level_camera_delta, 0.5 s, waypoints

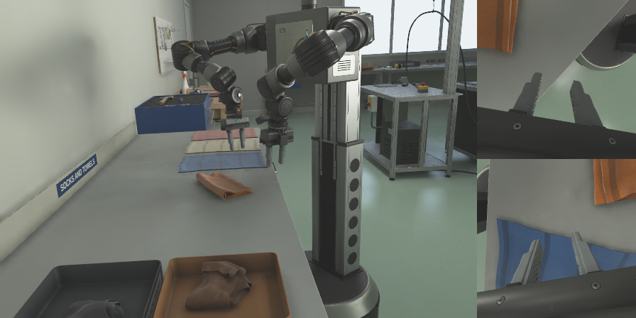R -26 397 1600, 6 99 -12, -88 -1 -47, 40. L 109 397 1351, -8 99 13, 88 1 48, 40. Base. Camera 1321, -1 27 96, 100 5 0

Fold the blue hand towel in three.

R498501499500500500500 L498501499500500500500 B473500483
